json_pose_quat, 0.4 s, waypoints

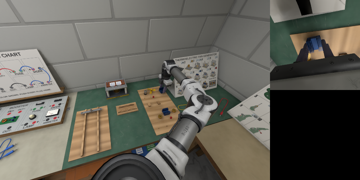R 804 -325 30, 0 0 -100, -98 -21 0, 39. Base. Camera 252 -13 588, 72 -11 -69, -15 -99 0
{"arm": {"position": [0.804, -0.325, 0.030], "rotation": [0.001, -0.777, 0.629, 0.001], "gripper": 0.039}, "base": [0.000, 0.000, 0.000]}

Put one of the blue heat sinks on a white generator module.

{"arm": {"position": [0.807, -0.303, 0.076], "rotation": [0.001, -0.775, 0.632, 0.002], "gripper": 0.030}}
